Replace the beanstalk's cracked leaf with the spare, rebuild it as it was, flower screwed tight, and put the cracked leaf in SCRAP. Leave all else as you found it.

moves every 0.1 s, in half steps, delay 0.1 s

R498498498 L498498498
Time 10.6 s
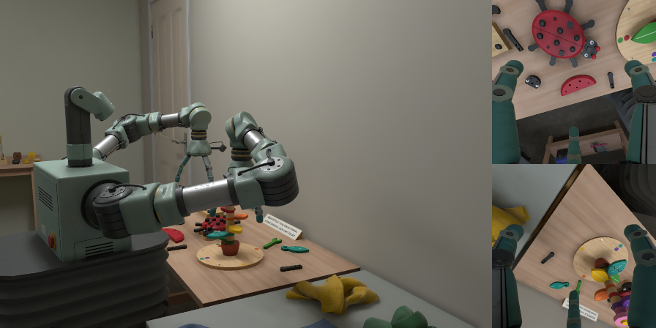C508 R498576549500600500440500580142t500418647i571541647m429541647e517540486 L457573652500600500560500420142t500582647i571459647m429459647e388528659

R498492498 L498492498
R498478500e500482502 L498480498e506484499
R498460500e500464502 L498460500e504466498
R498442500e500446504 L498442500e504448498
R498430498e500438504 L496430500e504438496
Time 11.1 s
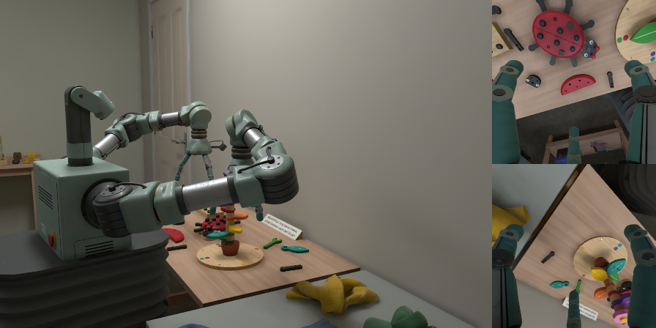C508 R498574549500600500440500580142t500418647i571541647m429541647e516538486 L457571652500600500560500420142t500582647i571459647m429459647e388526659

R498434498e500440502 L496432498e506440497
R498438498e500444502 L498438498e506444499
R498448500e502450502 L498448498e506448501
R498462500e504460502 L498462500e506460503
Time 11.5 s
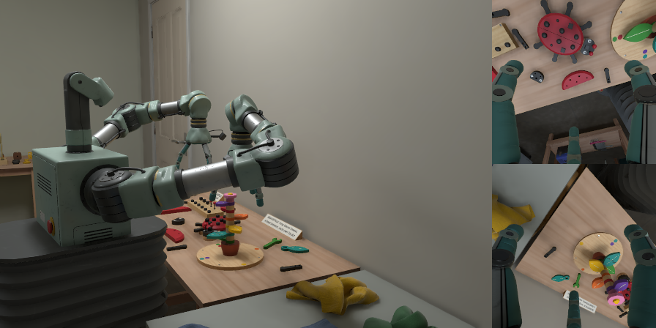C508 R498564549500600500439500580142t500418647i571541647m429541647e516529486 L456561652500600500561500420142t500582647i571459647m429459647e388517659

L498478500
hold
L498496498
hold
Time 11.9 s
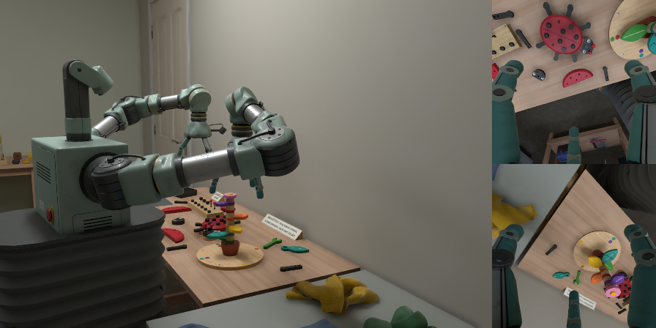C508 R498560549500600500440500580142t500418647i571541647m429541647e517524486 L457557652500600500560500420142t500582647i571459647m429459647e388511659

hold
Rt500504500i497498500m503498500 L489500487500516500500t500496500i496502500m504502500
Rt500512500i490494500m510494500 L480504478500532500500t500488500i489506500m511506500
Ri490494500m510494500 L473506469500546500500t500488500
Rt500510500i491495500m509495500 L470506466500550500500t500490500i491506500m509506500
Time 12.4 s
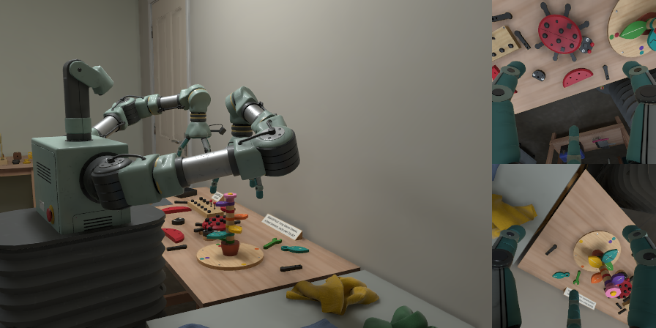C508 R498559549500600500440500580132t500426647i564537647m436537647e517524486 L455557651500600500553500415132t500574647i564463647m436463647e386511660

Rt500507499i491495499m509495499 L470508464500552500500t500493500i491506500m509506500
Rt500506500i491495500m509495500 L470508464500552500500t500494500i490506500m510506500
Rt500505500i491495500m509495500 L470508462500552500500t500495500i490505500m510505500
Rt500506500i490494500m510494500 L470508462500552500500t500494500i490505500m510505500
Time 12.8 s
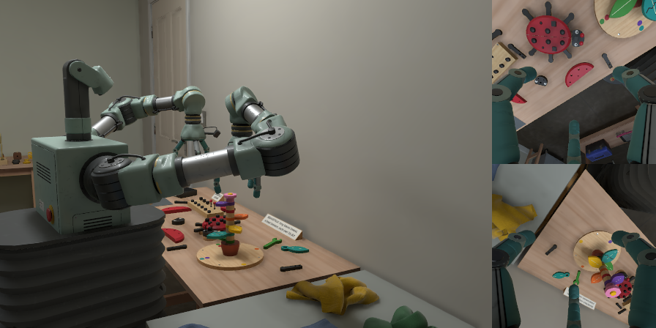C508 R498559549500600500440500580110t500435647i554531647m446531647e517524486 L451559645500600500528500404108t500565647i553470647m447470647e383512661

Rt500507500i490494500m510494500 L468508464500554500500t500493500i491505500m509505500
Rt500508500i496498500m504498500 L468508464498554500500t500492500i496502500m504502500
Rt500508500i496498500m504498500 L468508464498554500500t500492500i496502500m504502500
Rt500508500 L470508462500552500500t500492500
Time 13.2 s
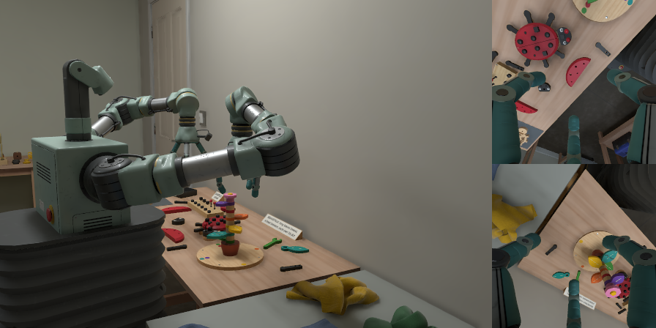C508 R498559549500600500440500580091t500443647i545526647m455526647e517524486 L446561640500600500499500400090t500556647i544474647m456474647e380512662

Rt500499500i496498500m504498500 L470508464500552500500t500501500i495503500m505503500
Rt500506500i485491498m515491498 L472508467500550500500t500493499i485509497m515509497
Rt500503500i499499500m501499500 L479506475500536500500t500497500i500501500m500501500
Rt500510499i492495499m508495499 Lt500490499i493504499m507504499
